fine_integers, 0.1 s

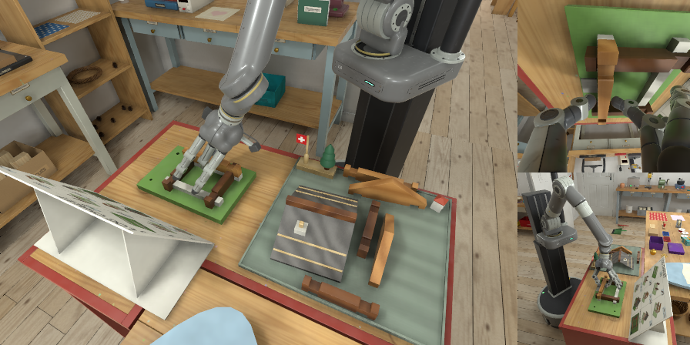R 644 -3 71, 27 -35 -89, 85 52 5, 26, tips 0 -26 176, 30 115 165, 0 23 178, -30 115 165. Camera 817 610 633, -32 -62 -71, -86 51 -5
64425,-283,7100,13366,23501,-2453,2583,0,-2584,17567,3034,11471,16512,0,2329,17786,-3034,11506,16474

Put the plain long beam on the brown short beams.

64423,-289,7105,13367,23500,-2454,2654,0,-2543,17560,3034,12371,15712,0,2324,17777,-3034,12406,15774
